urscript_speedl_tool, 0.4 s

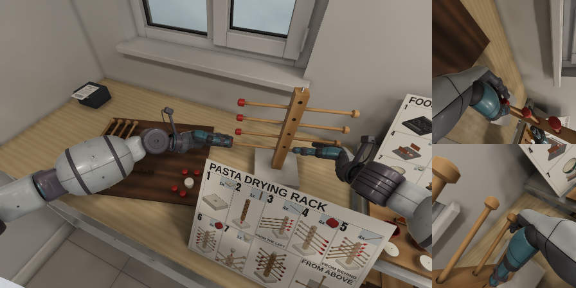R 315 549 475, -67 38 63, 73 46 50, 119, tips 21 -14 152, 30 130 153, 6 130 155. L 39 550 510, 99 0 -17, -12 -71 -69, 12, tips 21 -42 153, 34 -74 154, 8 -75 154. Base. Head 17 48. Camera 686, 0 74 67, 100 0 0

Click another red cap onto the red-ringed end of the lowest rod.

speedl(in_tool([0.000, -0.001, 0.001, 0.00, 0.00, 0.00]), a=5) # right
rq_move(1) # right
set_thumb([0.000, 0.000, 0.000]) # right
set_index([0.000, 0.000, 0.000]) # right
set_middle([0.000, 0.000, 0.000]) # right
speedl(in_tool([-0.004, 0.007, 0.008, 0.09, 0.00, 0.00]), a=5) # left
rq_move(255) # left
set_thumb([0.000, 0.000, 0.000]) # left
set_index([0.000, 0.000, 0.000]) # left
set_middle([0.000, 0.000, 0.000]) # left
set_base([0.000, 0.000, 0.000])
set_head([0.00, 0.00])
